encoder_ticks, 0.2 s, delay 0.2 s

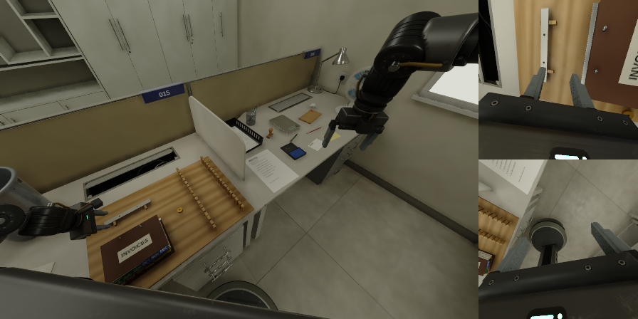R joints 125 28 -126 90 -72 30 147, 569 -285 428, 0 0 -100, 0 -100 0, 110. L joints -36 58 34 115 -70 -29 29, 325 570 153, 39 4 -92, -77 -54 -35, 44. Torso joints 830. Base. Camera 130 10 776, 69 8 -72, 12 -99 0
3473,2366,612,3076,1229,2395,3724,110,1633,2708,2440,3362,1253,1723,2378,44,830,0,0,2048

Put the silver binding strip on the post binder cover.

3474,2366,612,3076,1228,2396,3724,110,1981,2835,2048,3169,1189,1774,2518,44,829,0,0,2048
